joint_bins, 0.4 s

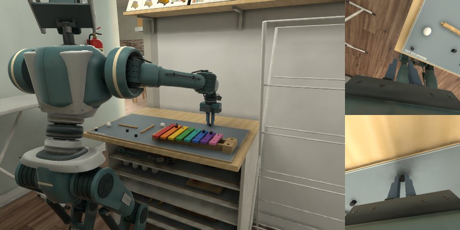R joints 73 50 -85 57 -95 78 19, 549 -434 31, 0 -1 -100, -19 -98 1, 14. L joints 72 59 -77 135 -98 94 -106, 319 202 129, 0 0 -100, 0 -100 0, 28. Torso joints 351. Base. Camera -698 -621 460, 91 30 -29, 30 -95 -2

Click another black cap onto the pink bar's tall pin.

136 180 123 198 131 134 147 15 127 128 128 128 127 128 128 65 129 128 128 128
